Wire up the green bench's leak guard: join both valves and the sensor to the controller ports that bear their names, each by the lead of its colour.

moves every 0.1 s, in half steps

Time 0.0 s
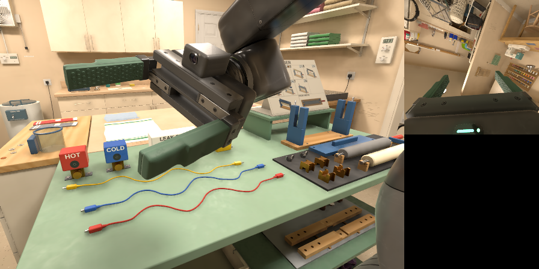C520 R482514289431507428568540439110e551449265

R500500500500500500460
R493506514503498501460
R479514533507496501460
R468522548514494503460
R466526553522490506460
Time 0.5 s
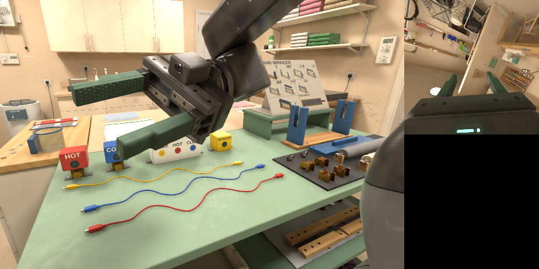C520 R478517297434512426570546445070e547449274

R468528553529486507466
R470526547532484508500
R472526547534484508500
R472526547534484508500
R472526547534484508500
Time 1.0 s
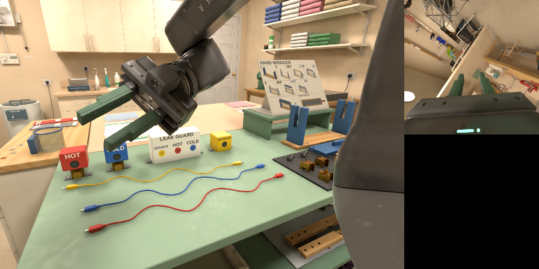C520 R469525310444530423572564473036e538450288

R472524547532484508500
R472524547532484508500
R470526547534486508500
R471526549534486508500
R473524548534484508500
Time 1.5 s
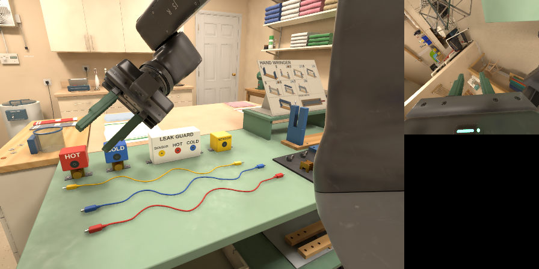C520 R461532324453550427569573505036e530452297

R473524548532484508500
R471526549532484508500
R471526549534484508500
R471524549534484508500
R471524549534484508500
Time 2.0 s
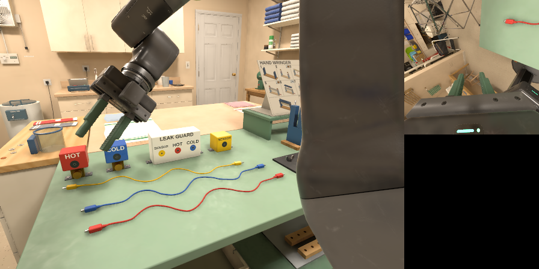C520 R453539337460567438559571538036e522455304

R471524549534486508500
R471522549532486508500
R472522551532484508500
R472524551534484508500
R469524550534484508500
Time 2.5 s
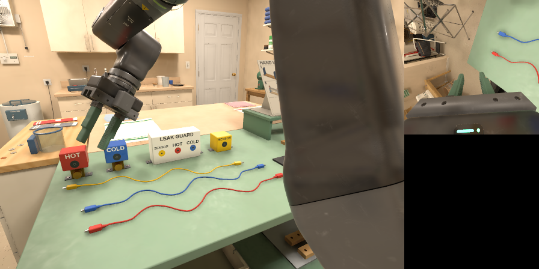C520 R444546352462581455547558566036e516458308

R469522550534484508500
R472522551534484508500
R472522551534484509500
R470522552532484510500
R469522550532484508500
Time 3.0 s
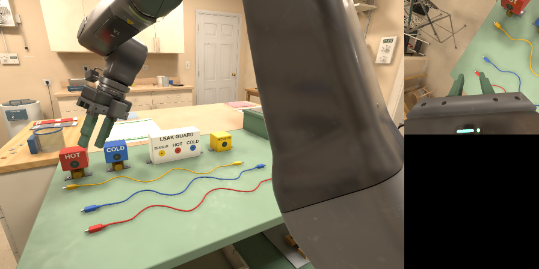C520 R435552366461589475530538588036e509461312

R469522550534486508500
R469522550534486508500
R469522550534484509500
R469522550534484509500
R468522548532484508500
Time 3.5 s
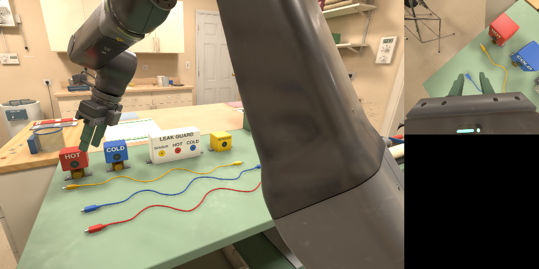C520 R426559380456590497514510598036e503465315

R468526544529486507500
R467532540526488506500
R469534530519492505500
R477532516510496504500
R486524508
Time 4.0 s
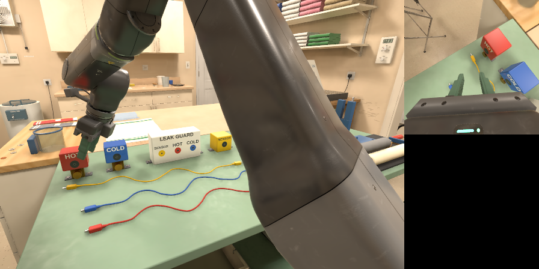C520 R417568389452587509506493600036e496471319

R494514502
R497506499
R499502498
hold
hold
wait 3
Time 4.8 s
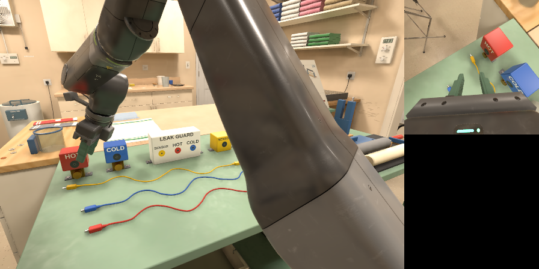C520 R416570389452587509506493600036e495472320

R505496496
hold
hold
hold
R490516502
R474534505
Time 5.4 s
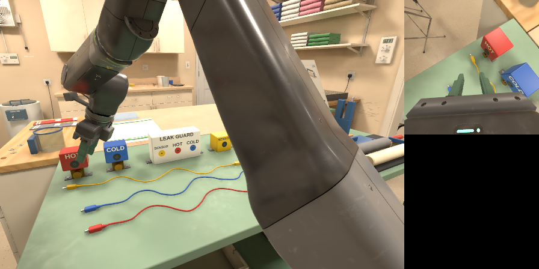C520 R416571389452587509506493600036e494473321

R462552507
R456562510
R454566510
R454564509
R462556507
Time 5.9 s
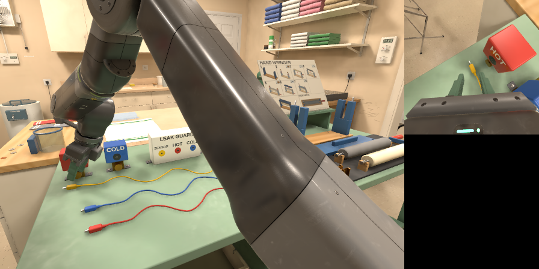C520 R403588392452587508506493600036e482485327

R472548505
R481536501
R486524502
R494510500
hold
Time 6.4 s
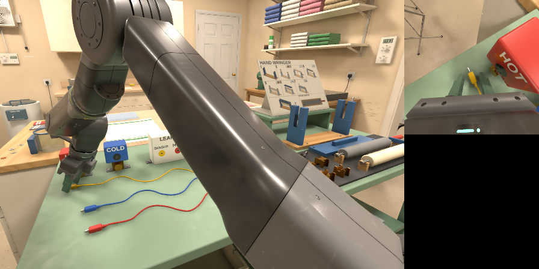C520 R397597393452587509506493600036e476493330

hold
R504498498500500500464
hold
R502498499
hold
hold
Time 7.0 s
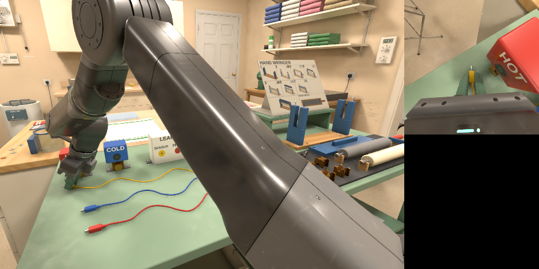C520 R397597393452587509506493600013e476493330

hold
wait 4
R505476491501502502500
R513454486501504502500
R535440490500514500500
R556442498500524500500
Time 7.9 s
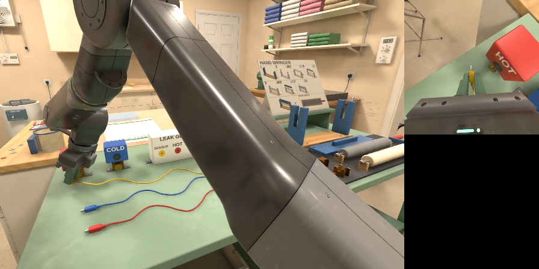C520 R401589391452587511511493599013e480486326

R576456511498532501500
R590472523498536501500
R595484530498538501500
R597490531498538501500
R597494531498538501500
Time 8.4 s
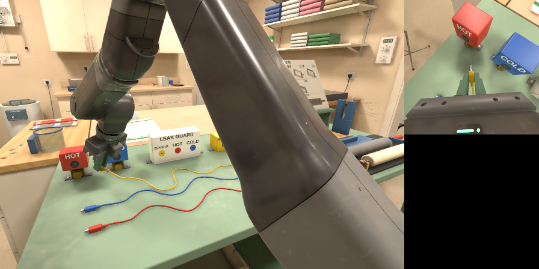C520 R424582398457587525543495590013e493475323

R598496532498538501500
R598498532498538501500
R598500532498538501500
R597500535498538501500
R598500537500538500500
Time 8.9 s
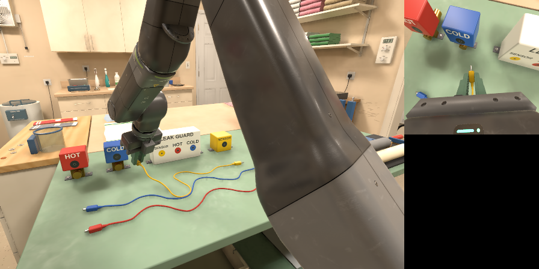C520 R450582407467587537572498569013e503470324

R594502538500538500500
R587506542499536503500
R561514548499530503500
R531520552500524500500
R504518546500514500500
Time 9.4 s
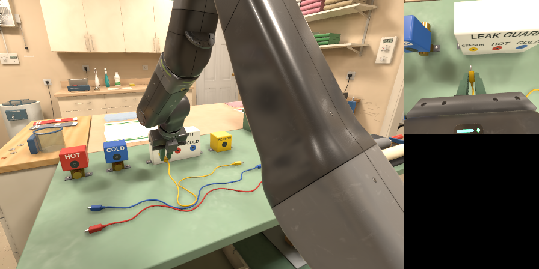C520 R469586420479587544590499544013e507472331

R491512534500506500500
R490504524
R495498513
R498498505
R499498503
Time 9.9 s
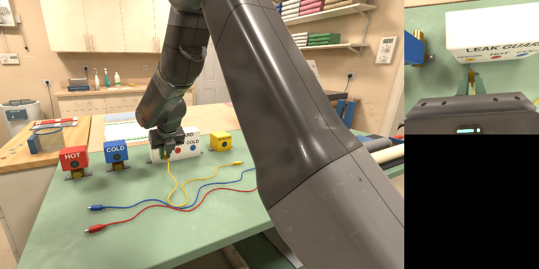C520 R467587426480587544591499542013e505476335

hold
R500498500
hold
R502498499
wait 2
R499498507
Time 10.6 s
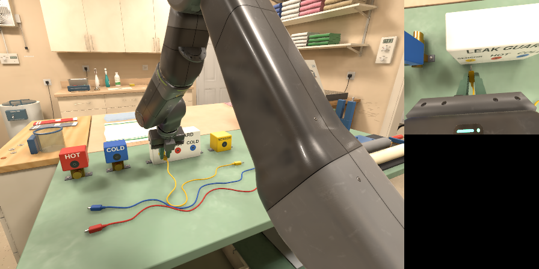C520 R466588427480587544591499542013e504476335

R495496515
R495498515
R496498510
R497498512
R495498513
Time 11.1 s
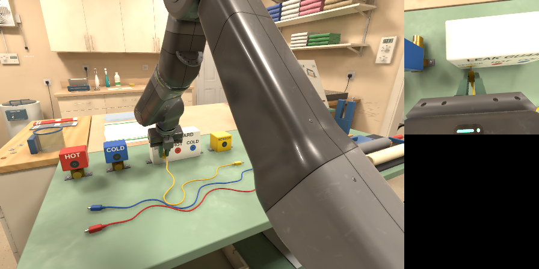C520 R465588430480588544591499542013e503478338

R494498516
R493498520
R491498521
R489498526
hold
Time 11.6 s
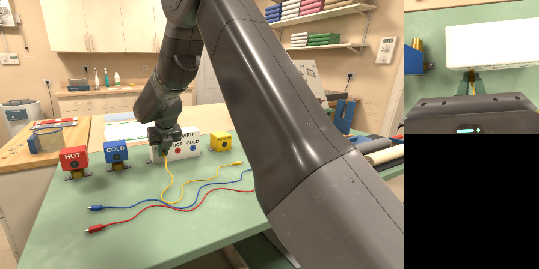C520 R464588433481588542591499542013e502481340

hold
hold
R493498520
hold
R497498512
R501498502
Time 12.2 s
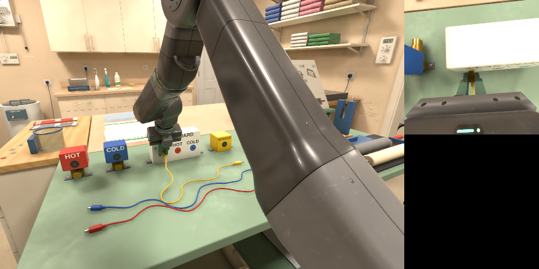C520 R464588433481588543591500542013e502480340

R502498499
R504496498
hold
hold
R504496498503500501519
hold
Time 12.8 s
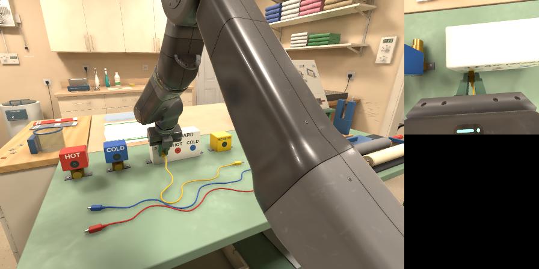C520 R464588433480587544591500542013e503480339

hold
hold
hold
hold
hold
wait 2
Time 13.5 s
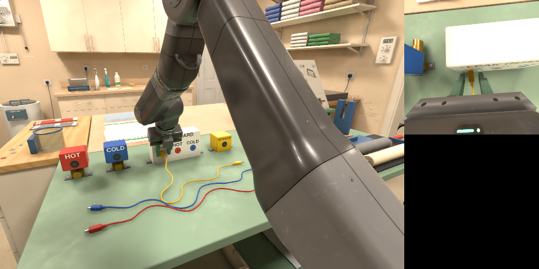C520 R464587433480587545591500542032e503479339

R505476487
R510454472500498500500
R505444455499488498500
R496452443499476498500
R486468436499468498500
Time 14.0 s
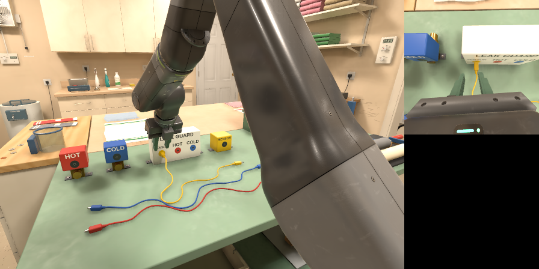C520 R464577422475587542585499553032e507471330

R478482433497464499500
R471490432497464497500
R469496433498464496500
R469498433499464498500
R469500433497464499500
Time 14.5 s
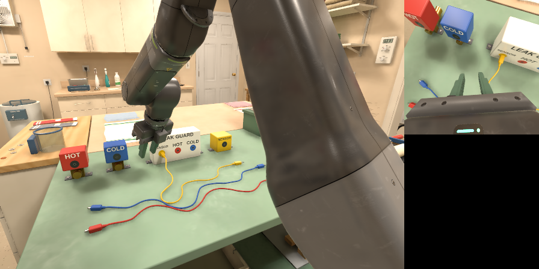C520 R456575404465589530562498579032e509466322

R469500433497462499500
R469504433497462499500
R470504434497464499500
R468504433498464496500
R468506433498464496500
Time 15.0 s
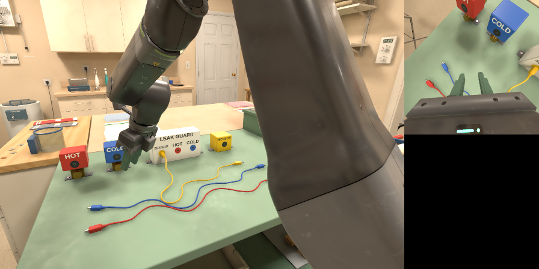C520 R447577386459590515531498595032e508464317

R468508433497464499500
R469510437497464499500
R470514439497464499500
R472522449499468498500
R475528461499474498500
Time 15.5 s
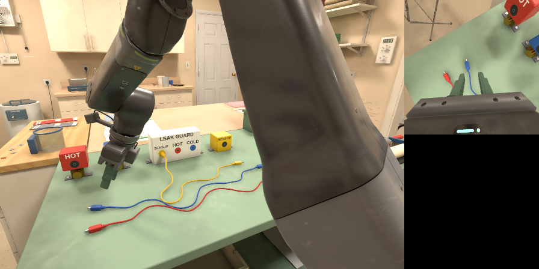C520 R438581371458591501499499600032e504465314

R477530477497482499500
R483528490498490501500
R492520497
R497512497
R499506498
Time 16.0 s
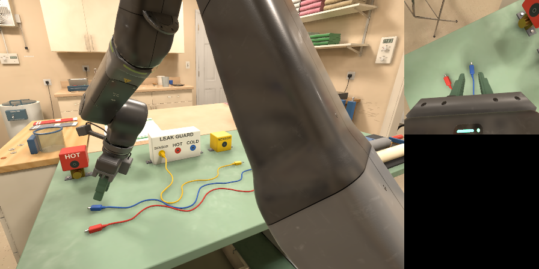C520 R434588368458591497493500600032e499468317

hold
hold
hold
R495514498
R488532498
R484538498
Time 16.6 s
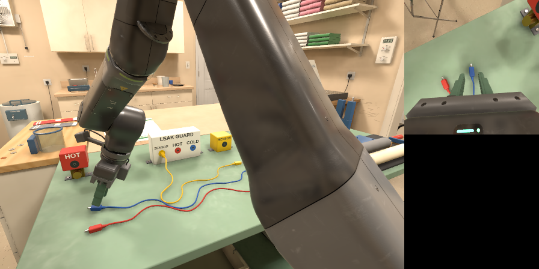C520 R432593369459591497493500600032e496470318

R484534498500502500500
R488526498
R493518499
R499508498
hold
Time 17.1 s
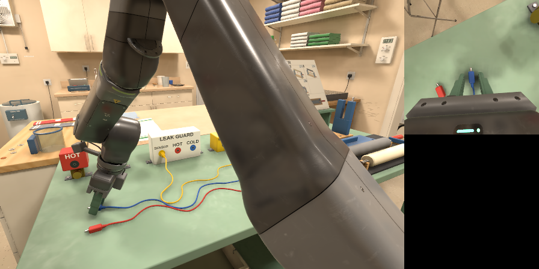C520 R430598368459591497494500600032e491474321

hold
R502498499502500499468
hold
hold
hold
hold
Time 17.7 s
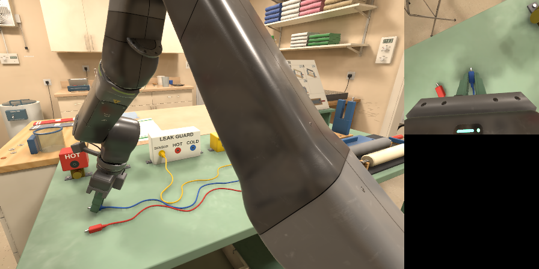C520 R429598368459591498494499600013e491474320

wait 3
R502478499500502500500
R502458499500506500500
R503452501501516502500
R503458507501526502500
R504462516500532500500
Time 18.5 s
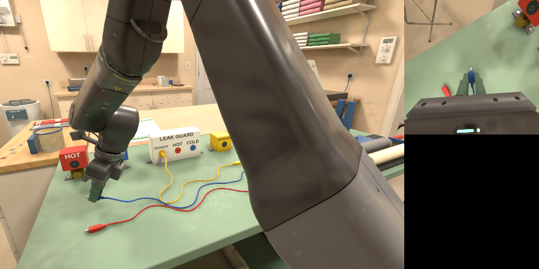C520 R430590369458591503506499600013e495470316

R506466524500534500500
R508474534500536500500
R509482542500536500500
R510488544500536500500
R510492544501536502500
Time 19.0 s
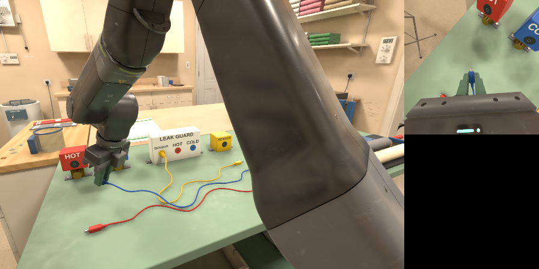C520 R431584379462591516538500592013e497468315

R510496546501536502500
R510498546500536500500
R509498546500536500500
R510498544500536500500
R508498544500536500500
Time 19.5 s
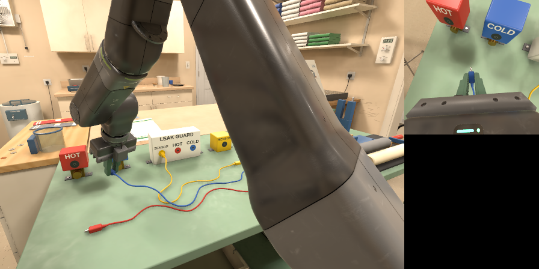C520 R433583392469591527567500574013e495471319

R506500545502534499500
R503500542503534501500
R500500541501534502500
R496500536500532500500
R491502534500526500500
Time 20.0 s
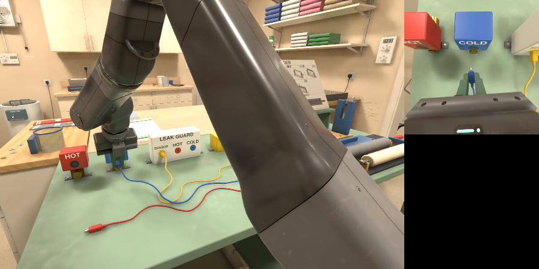C520 R433584404480591536587500549013e490476323

R487502531500516500500
R489500531500508500500
R492498523
R497498512
R498496505
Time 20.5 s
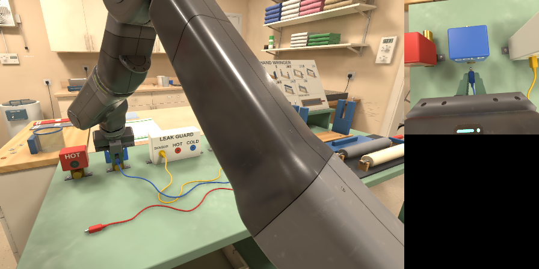C520 R430585411483591537591500542013e487481327

R501496502
R502498499
hold
hold
R500498504
R498496512
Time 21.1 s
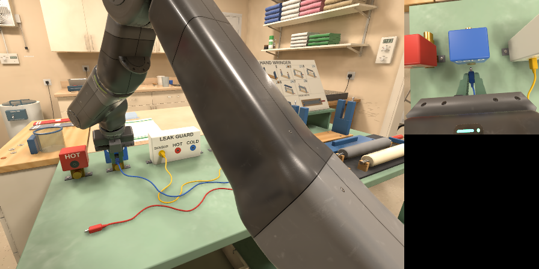C520 R429584412482591537591500542013e487482328

R497498514
R497498512
R496498510
R496496510
R495496513
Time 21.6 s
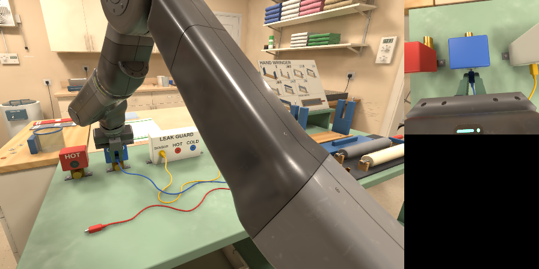C520 R428584415483591537591500542013e486484330

R495498515
R493498518
R494498516
R494498516
hold
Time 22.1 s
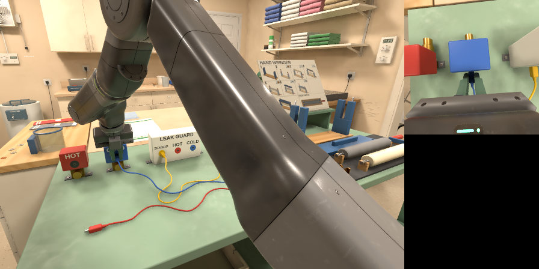C520 R427584416484592536591500542013e485486331

R494498516
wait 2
R493498518
hold
R496498510
R501498502
R502498499
R503498497
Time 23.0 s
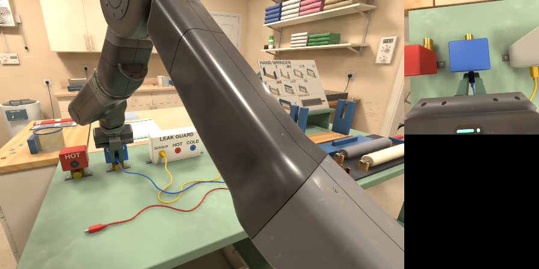C520 R427584416483591537591500542013e486485330

hold
hold
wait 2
R505498496
R504498494
R504498494500500500500
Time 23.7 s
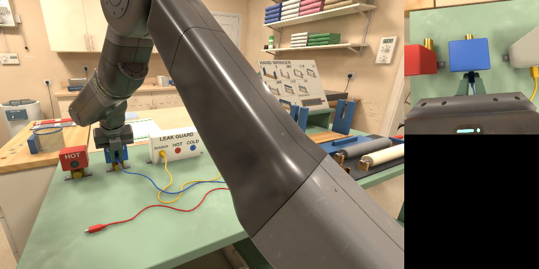C520 R427584416482591538591500543013e486484330

hold
hold
R503498497500500500500
hold
hold
hold
R502498499
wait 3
R502498499500500500519
hold
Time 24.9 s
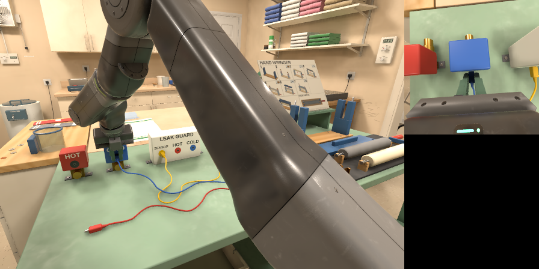C520 R427584416482591538590500543013e486484330

hold
hold
hold
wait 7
R508474488
R519450477500502500500
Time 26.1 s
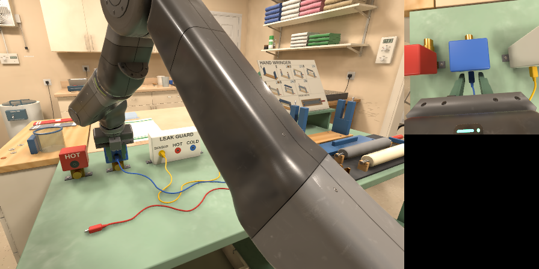C520 R428583415482591538590500543032e486483329

R546442476500508500500
R572452485498518501500
R589468495498528501500
R595484504500534500500
R598494506500536500500
